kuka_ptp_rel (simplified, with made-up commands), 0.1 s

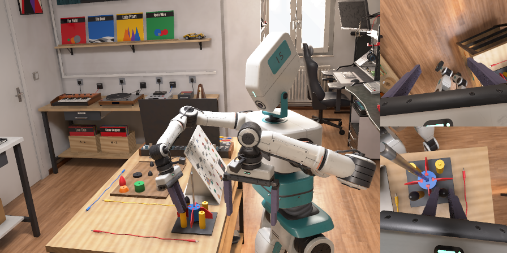R joints 102 19 -110 75 -54 76 -88, 474 -40 97, -25 23 -94, 69 72 -1, 24. L joints 149 72 -123 105 -67 109 -103, 365 393 283, 0 0 -100, 70 -71 0, 128. Torso joints 381. Base. Camera 780 1282 890, -25 -92 -31, -96 29 -7

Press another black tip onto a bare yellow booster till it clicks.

R: GRIP(34.5)
